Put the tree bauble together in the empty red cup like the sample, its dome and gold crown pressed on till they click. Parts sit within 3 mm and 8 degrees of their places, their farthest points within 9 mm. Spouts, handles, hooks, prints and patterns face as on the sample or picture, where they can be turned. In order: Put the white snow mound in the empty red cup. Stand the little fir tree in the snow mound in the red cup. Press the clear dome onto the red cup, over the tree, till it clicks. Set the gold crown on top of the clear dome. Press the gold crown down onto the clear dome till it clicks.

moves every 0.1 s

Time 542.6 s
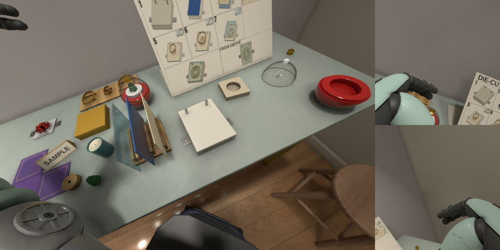C557 R576490248455541579584488553081t513490603i518589604m503590605e625529192 L448503295571544555568480429081t513510603i518411604m503411605e376521271 E522535

R500499499 L499499499
R499496498 L499496498
R498489496501500500500e499492490 L499489497501500500500e498492497
R498482495e498486484 L498482496e496484493
R498477494e497480483 L498477494e495478490
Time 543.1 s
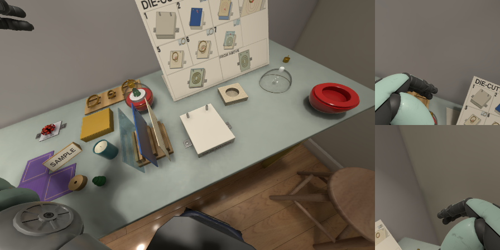C555 R577491250456541580584487553081t513490603i518589604m503590605e625531190 L449504297571544555567481429081t513510603i518411604m503411605e377523273 E522535

R499474496e496477483 L498474496e496476490
R500476499e497479485 L499476499500500499500e496478491
R500480501501500500500e497482488 L499480500e495480492
R500479500e497480488 L499480500e495478491
R500478499e497478488 L500479499e495476490
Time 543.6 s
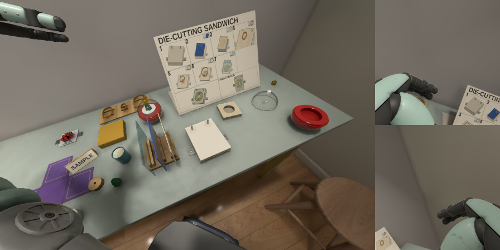C551 R580494258456540581584487552081t513490603i518589604m503590605e626535190 L453508306572543554566480428081t513510603i518411604m503411605e378527277 E522535

R500479498e497479488 L500479498e495476490
R500479499e497477488 L499478499e495476490
R500479501e496476487 L499478500e495475489
R500479501e496476487 L500479501e496474489
R500480500499500500500e496477488 L500480500e496475490
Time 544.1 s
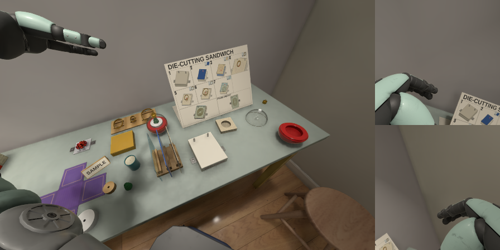C547 R584500267457540581585487552081t513490603i518589604m503590605e627539191 L457513316572543554566480428081t513510603i518411604m503411605e379530281 E522535

R500480500e496476488 L500480500e496475491
R501481501e496476487 L500481501500500501500e496475491
R501485501e497480488 L500485501e496477491
R501491501e498486491 L500491501499500500500e497485494
R501497501499500500500e498493494 L500497501
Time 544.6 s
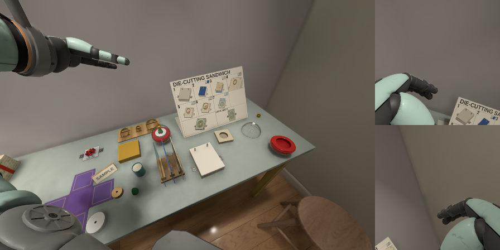C544 R587506274457541580585488551081t513490603i518589604m503590605e628542191 L460520324572544553566480427081t513510603i518411604m503411605e380531285 E522535

hold
hold
R499496499
hold
B500500501
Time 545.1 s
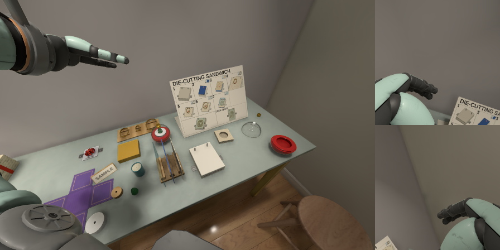C544 R587506274457542580585488552081t513490603i518589604m503590605e627540189 L460519323572544553566480427081t513510603i518411604m503411605e380530284 E522535

B499500507
B498500517
B496500528
B495500539
B494500549
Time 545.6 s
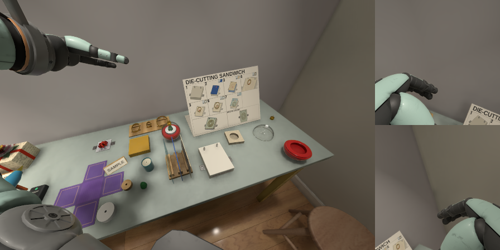C544 R587506274457542580585488552081t513490603i518589604m503590605e627540187 L460519323572544553566480427081t513510603i518411604m503411605e381530286 E522535

B493499557
B492499564
B491500570
B491500574
B491499576
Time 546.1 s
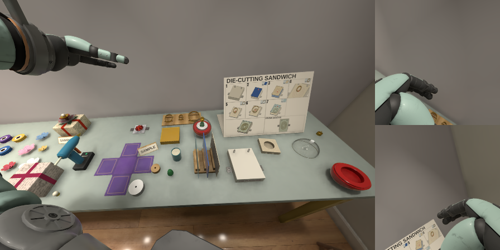C544 R587506274457542580585488552081t513490603i518589604m503590605e627540186 L460519323572544553566480427081t513510603i518411604m503411605e382530287 E522535

B491499576
B491499575
B491499572
B491500567
B492500560
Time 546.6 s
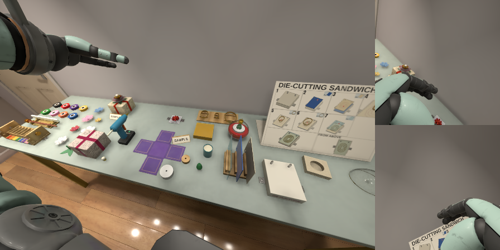C544 R587506274457542580585488552081t513490603i518589604m503590605e627540187 L460519323572544553566480427081t513510603i518411604m503411605e382530287 E522535

B494500552
R500499499 B495499543
B496499532
B497500522
B499500511
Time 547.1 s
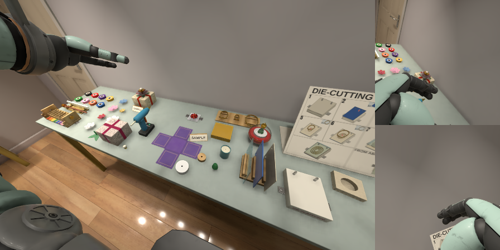C544 R587506274457542580585488552081t513490603i518589604m503590605e627540189 L460519323572544553566480427081t513510603i518411604m503411605e380530284 E522535

hold
hold
hold
hold
hold
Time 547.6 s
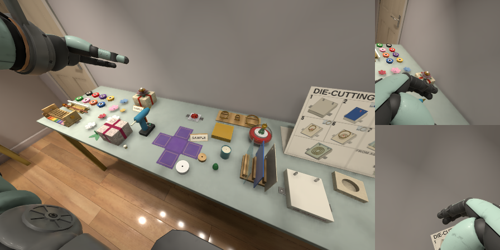C544 R587506274457542580585488552081t513490603i518589604m503590605e627540189 L460519323572544553566480427081t513510603i518411604m503411605e380530284 E522535

hold
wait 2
E496500
E477502
E447504
E413506
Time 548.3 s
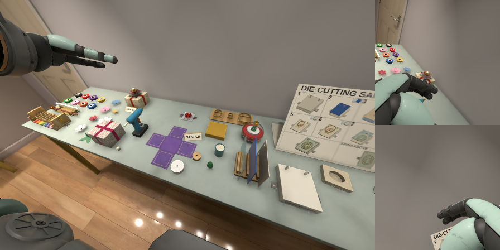C545 R583505282450542576580488559081t513490603i518589604m503590605e630540201 L452519320567544559572480433081t513510603i518411604m503411605e375530273 E517536

E388508
E376508
E382508
E403507
E438504
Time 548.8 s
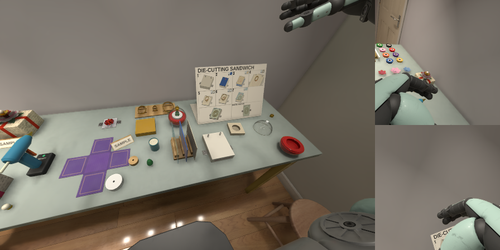C547 R538505320416542534532488594081t513490603i518589604m503590605e622539280 L408518277522544587597480486081t513510603i518411604m503411605e372529195 E482538

hold
hold
hold
hold
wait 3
R500499498
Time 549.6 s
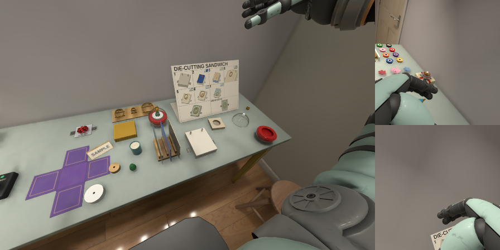C547 R528505324413542525522488597081t513490603i518589604m503590605e616539293 L404518267512544589598480496081t513510603i518411604m503411605e376529182 E476538

R497499497497498502500
R493500496494495505500
R490500494491493509500e499505503
R487500492486490512500e499504502
R484498490482487515500e497506505
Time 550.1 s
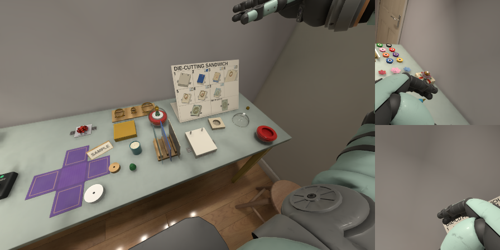C547 R523505321406533510512505599081t513490603i518589604m503590605e616540294 L404518267512544589598480496081t513510603i518411604m503411605e376529182 E476538

R482495487477485518500e497508507
R481492484472484521500e496507507
R482486482467482524500e495508509
R485481483461481526500e492509511
R488474486454480527500e492510512
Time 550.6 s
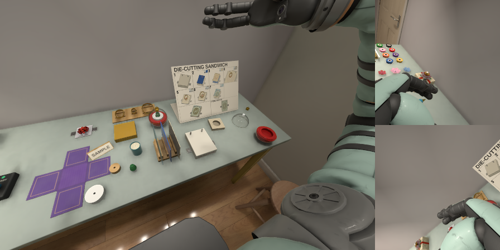C547 R512498312405485473469555578081t513490603i518589604m503590605e613544299 L404518267512544589598480496081t513510603i518411604m503411605e376529182 E476538

R492468492448479529500e490509512
R497463501443478529500e491511512
R502461512437478529500e489511513
R505463525432477528500e487510514
R506469540429476526500e485510515
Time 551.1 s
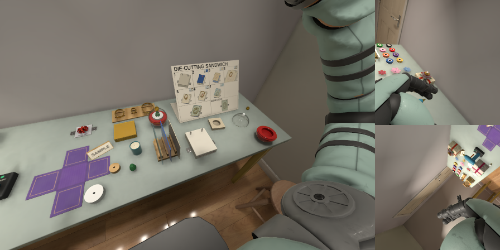C547 R512477317442419502420556478081t513490603i518589604m503590605e607548306 L404518267512544589598480496081t513510603i518411604m503411605e376529182 E476538

R505480553426475525500e485509514
R500493562424475524500
R494510568424476522500
R487525567424478520500
R481539562424480518500
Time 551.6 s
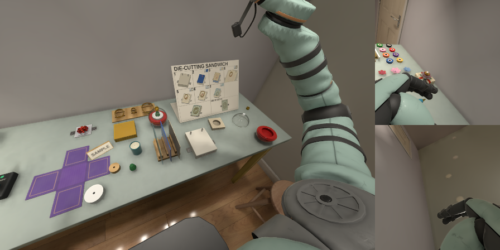C547 R511479354452464580444443440081t513490603i518589604m503590605e599552313 L404518267512544589598480496081t513510603i518411604m503411605e376529182 E476538

R476551552426482516500e482504512
R471560540429485514500e482505512
R469565528432489510500e482502511
R470566515436492507500e484500509
R472563503442494504500
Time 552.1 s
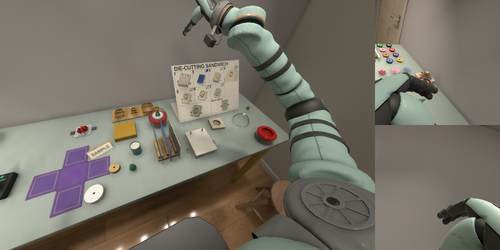C547 R495515374430549552470414541081t513490603i518589604m503590605e590554319 L404518267512544589598480496081t513510603i518411604m503411605e376529182 E476538

R476558494447496502500
R480551488453498499500
R484543485460499497500
R487535483466500496500
R491528483472500496500e489501505
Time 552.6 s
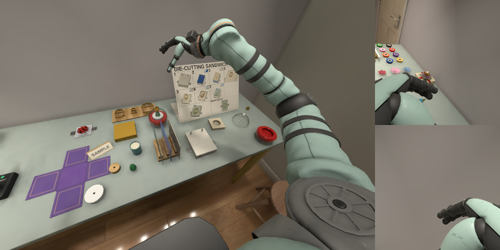C547 R483544366430571496468474591081t513490603i518589604m503590605e584553322 L404518267512544589598480496081t513510603i518411604m503411605e376529182 E476538

R494521485478500496500e490502504
R496514489485500496500e493500503
R498507493491500498500
R500503496496500499500
hold
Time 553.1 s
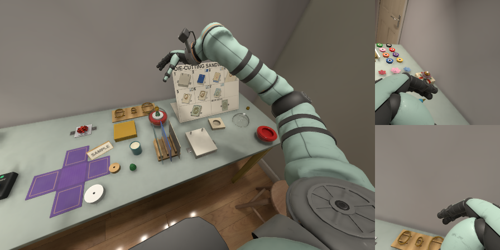C547 R481551361433571477467500595081t513490603i518589604m503590605e581553323 L404518267512544589598480496081t513510603i518411604m503411605e376529182 E476538

R501498499500500500500
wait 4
R501497498
hold
hold
hold
